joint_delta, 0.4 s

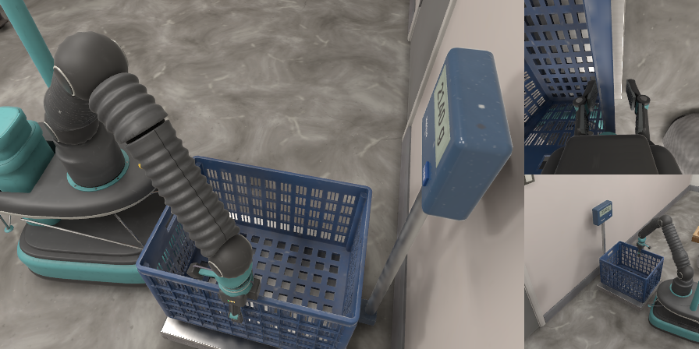R joints 38 41 99 0 39 -28, 520 -353 332, 0 0 -100, -17 -98 0, 48. Torso joints 90. Camera 626 -667 1164, -9 64 -76, 100 9 -3

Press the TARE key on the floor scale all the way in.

R497499501500500502500
